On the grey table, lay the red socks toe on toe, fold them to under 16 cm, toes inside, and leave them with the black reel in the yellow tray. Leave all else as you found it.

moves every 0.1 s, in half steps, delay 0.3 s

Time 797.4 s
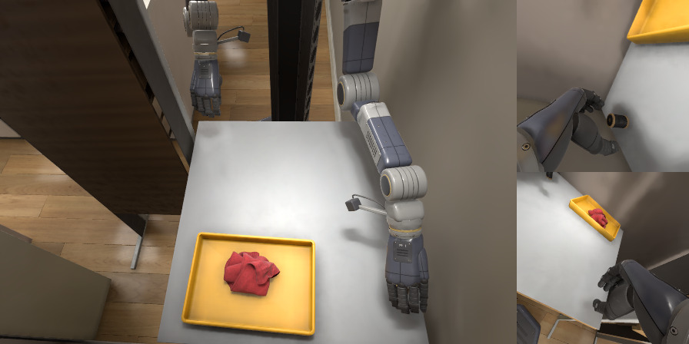C560 R459667403500600500492500400024t515527624i521566625m504566626r487567621l472568609e438658491 L567681282537589473535514593074t515498624i521409625m504409625r488408621l472407608e553649396

L498510501t500496500i500505500m500505500r500505500l500501499
Lt500496500i500505500m500505500r500505500l499499499
Lt500496500i500505500m500505500r500505500l499497498
Lt500496500i500505500m500505500r500505500l499497498
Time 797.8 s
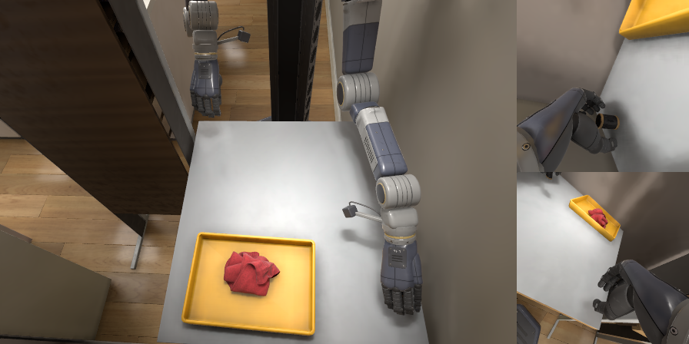C560 R459667403500600500492500400024t515527624i521566625m504566626r487567621l472568609e438658491 L567688282537589473535514593062t515492624i521415625m504415625r488415621l473415610e553649396

Lt500496500i500505500m500505500r500505500l499496498
Lt500496500i500505500m500505500r500505500l499492498
Lt500496500i500505500m500505500r500505500
Lt500496500i500505500m500505500r500505500
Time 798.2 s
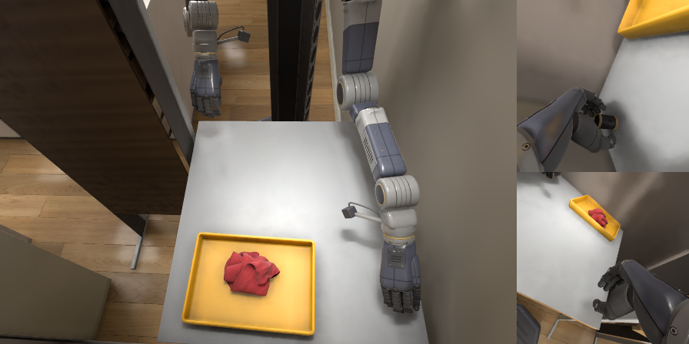C560 R459667403500600500492500400024t515527624i521566625m504566626r487567621l472568609e438658491 L567688282537589472535514593051t515487624i521421625m504421625r488421621l473418611e553649396

Lt500496500i500505500m499505500r500505500
Lt499496500i500505500m499505500r500505500
Lt499496500i500505500m500505500r500505500
Lt500496500i500505500m500505500r500505500
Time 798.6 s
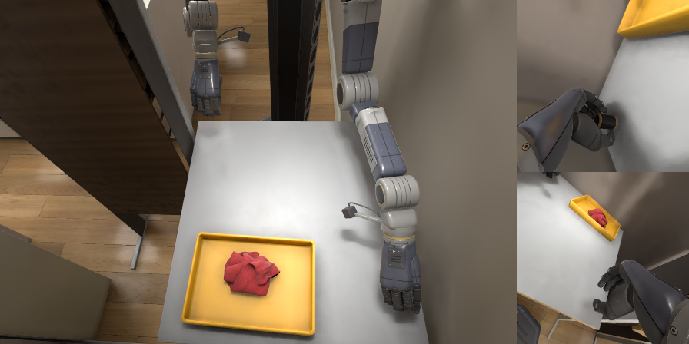C560 R459667403500600500492500400024t515527624i521566625m504566626r487567621l472568609e438658491 L567688282537589472535514593040t516483624i521428625m505427625r488427621l472410609e553649396

Lt500496500i500505500m500505500r500505500
Lt500496500i500505500m500505500r500505500
Lt500501500i500503500m500502500r500505500
Lt501488497i500505498m500502499r500504500
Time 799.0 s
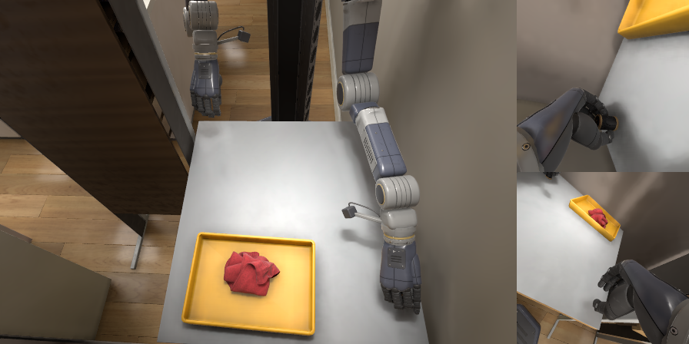C560 R459667403500600500492500400024t515527624i521566625m504566626r487567621l472568609e438658491 L567688282537589472535514593030t515478624i521434625m504433625r488433621l472410609e553649396

L500496500t502474492i500511496m500505497l500501500
L500482500t504464486i499516493m501508496
L498464501t504467487i499518493m501509496l500501500
L494444502i499520493m501511496r500502500l500502501
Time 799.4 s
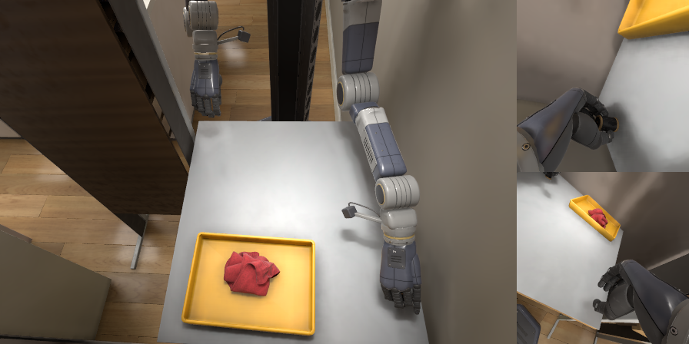C560 R459667403500600500492500400024t515527624i521566625m504566626r487567621l472568609e438658491 L566688282537589472535514593026t515477625i521437625m504436625r488439622l472410609e553649396

L484430503t503470489l500503501
L460436503l500502501
L433454502l501500500
L412476502
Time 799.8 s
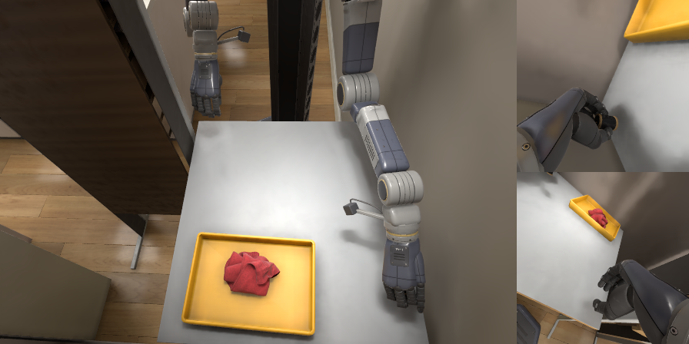C560 R459667403500600500492500400024t515527624i521566625m504566626r487567621l472568609e438658491 L566681281537589472535514593022t515473623i521436625m504435625r488440622l472411609e553649395

L398492501
L394498502t504469488l500499500
L394500502
L394500502
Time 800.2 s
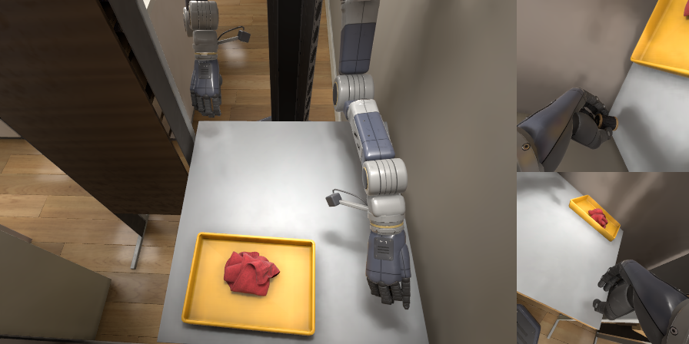C560 R459667403500600500492500400024t515527624i521566625m504566626r487567621l472568609e438658491 L553671282537589472535514592022t515473624i522436625m504435625r488442621l473413610e549648394

L396500503
L402504503
L412512502
L439530503
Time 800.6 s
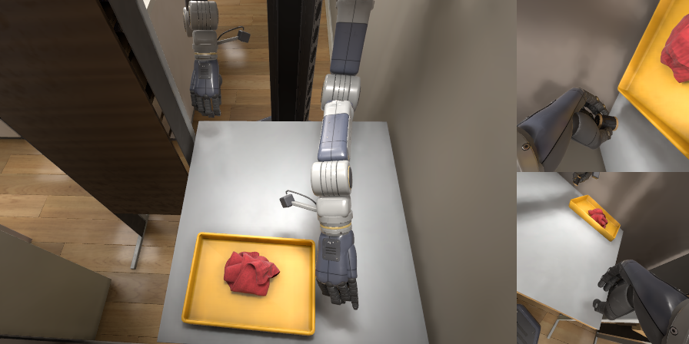C560 R459667403500600500492500400024t515527624i521566625m504566626r487567621l472568609e438658491 L529671282537589472535514593022t515473624i522436625m504435625r488442621l472412610e541646392

L464546502
L486550502
L497544503
L500534503
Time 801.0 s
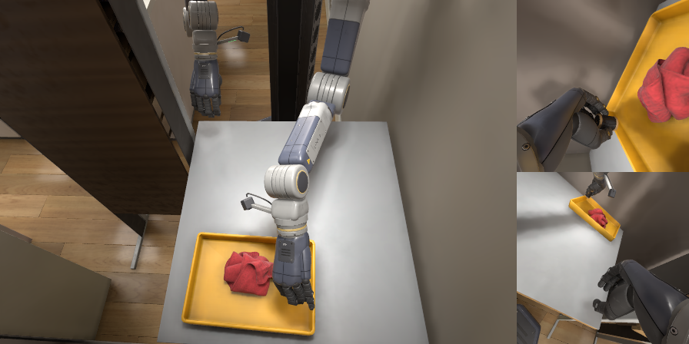C560 R459667403500600500492500400024t515527624i521566625m504566626r487567621l472568609e438658491 L510675282537589473535514593022t515473624i522436625m504435625r488442621l472412610e534643390

L500522503
L501510502t505469488m500512495
hold
hold
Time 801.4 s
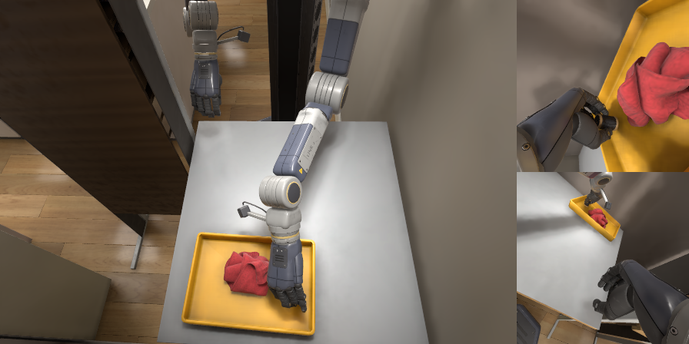C560 R459667403500600500492500400024t515527624i521566625m504566626r487567621l472568609e438658491 L508685282537589473535514593022t515473624i522436625m504435625r488442621l472412610e533643390

hold
hold
hold
L501498502
